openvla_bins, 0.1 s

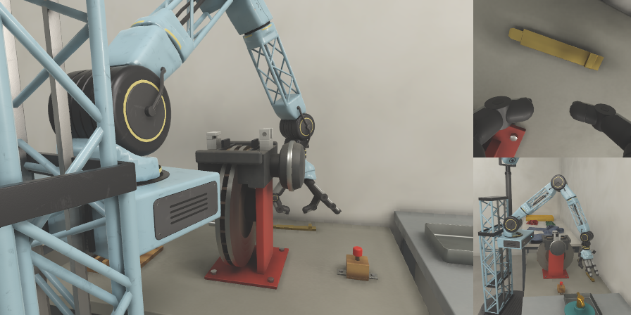R 193 177 1030, 2 99 15, 100 -3 6, 40, tips 0 -33 158, 30 123 159, 0 30 160, -30 123 158. Base. Camera 414, -2 -99 -15

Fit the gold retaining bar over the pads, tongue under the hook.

130 128 129 127 153 131 68 128 128 128 128 128 128 128 128 128 128 128 128 128 128 128
